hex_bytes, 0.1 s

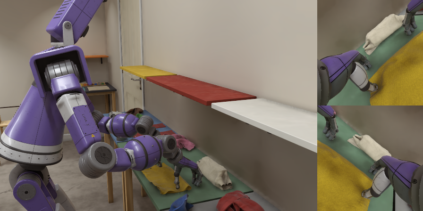R 101 587 1162, 0 100 1, 89 0 45, 62, tips 15 8 124, 21 85 125, 3 85 125, -12 85 122. L 32 586 1361, 0 100 0, -98 0 -21, 55, tips 15 -12 124, 21 -81 125, 4 -82 125, -13 -82 121. Base. Camera 605, 0 22 98, 100 2 0

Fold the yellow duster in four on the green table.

8017FF7C58008008005A88008008008008008008008008008008008007F98017C98008008006B7800800800800800800800800800800800800800800800
